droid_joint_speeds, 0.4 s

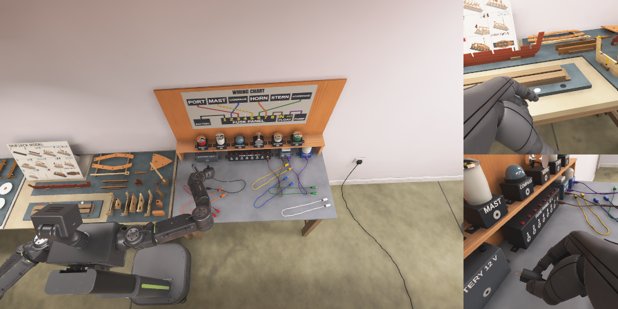R joints 87 80 -112 102 29 -51 154, 542 -488 140, 66 20 -73, 14 -98 -14, 2, tips 14 29 104, 15 49 105, 5 38 53, -9 36 47, -18 35 43. L joints 88 142 -133 123 135 -30 -47, 170 391 77, 10 -56 -82, -99 -17 0, 60, tips 13 11 103, 13 -88 104, 5 -37 63, -8 -34 55, -18 -32 50. Torso joints 752. Base. Camera -168 -711 1538, 50 4 -87, -2 -100 -6

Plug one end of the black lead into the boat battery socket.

[-0.26, -0.75, -0.09, -0.95, 0.56, 0.24, -0.02, 1.00, 0.000, 0.000, 0.000, 0.000, 0.000, 0.000, 0.000, 0.000, 0.000, 0.000, 0.000, 0.000, 0.000, 0.000, 0.000, 0.00, 0.00, -0.01, 0.00, 0.00, 0.00, 0.00, 0.25, 0.000, 0.000, 0.000, 0.000, 0.000, 0.000, 0.000, 0.000, 0.000, 0.000, 0.000, 0.000, 0.000, 0.000, 0.000, 0.002, 0.000, 0.000, 0.000]
